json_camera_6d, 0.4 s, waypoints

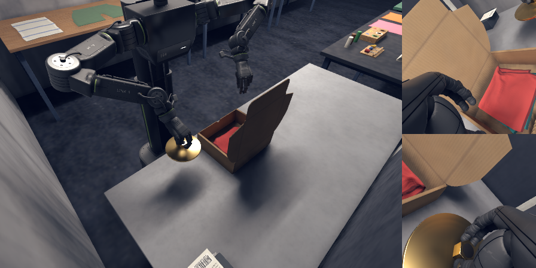R -69 33 854, -1 70 71, 79 44 -42, 23, tips 13 23 104, 20 57 105, 5 58 105, -9 35 47, -18 35 43. L 178 -205 1007, 4 74 67, -21 -65 73, 36, tips 12 -15 105, 20 -63 105, 5 -64 105, -9 -34 55, -18 -32 50. Base. Camera 796, 1 -70 -71
{"right": {"position": [-0.069, 0.033, 0.854], "rotation": [0.610, -0.557, 0.563, 0.792, 0.442, -0.421], "gripper": 0.023, "thumb": [0.013, 0.023, 0.104], "index": [0.020, 0.057, 0.105], "middle": [0.005, 0.058, 0.105], "ring": [-0.009, 0.035, 0.047], "little": [-0.018, 0.035, 0.043]}, "left": {"position": [0.178, -0.205, 1.007], "rotation": [-0.976, 0.173, -0.129, -0.211, -0.647, 0.733], "gripper": 0.036, "thumb": [0.012, -0.015, 0.105], "index": [0.020, -0.063, 0.105], "middle": [0.005, -0.064, 0.105], "ring": [-0.009, -0.034, 0.055], "little": [-0.018, -0.032, 0.050]}, "base": [0.000, 0.000, 0.000]}

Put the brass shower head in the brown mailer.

{"right": {"position": [-0.056, 0.024, 0.858], "rotation": [0.605, -0.560, 0.566, 0.796, 0.439, -0.417], "gripper": 0.008, "thumb": [0.015, 0.042, 0.098], "index": [0.018, 0.046, 0.103], "middle": [0.005, 0.048, 0.101], "ring": [-0.008, 0.035, 0.047], "little": [-0.018, 0.035, 0.043]}, "left": {"position": [0.178, -0.206, 1.007], "rotation": [-0.976, 0.173, -0.129, -0.211, -0.646, 0.734], "gripper": 0.036, "thumb": [0.012, -0.015, 0.105], "index": [0.020, -0.063, 0.105], "middle": [0.005, -0.064, 0.105], "ring": [-0.009, -0.034, 0.055], "little": [-0.018, -0.033, 0.049]}, "base": [0.000, 0.000, 0.000]}
